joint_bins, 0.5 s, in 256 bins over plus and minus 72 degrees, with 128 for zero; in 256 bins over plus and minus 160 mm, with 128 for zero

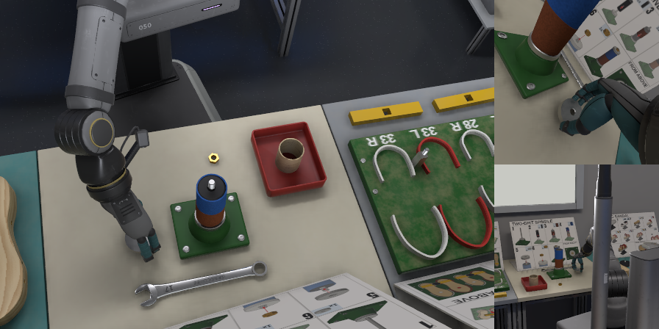R joints 22 56 -9 60 43 40 -60, 634 -216 24, 0 0 -100, 99 12 0, 43, tips 12 10 104, 18 65 105, 3 65 105. Torso joints 522. Camera 941 -248 824, -39 27 -88, 43 90 9

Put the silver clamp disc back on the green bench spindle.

116 112 118 128 118 138 153 88 128 128 128 128 128 128 128 128 128 128
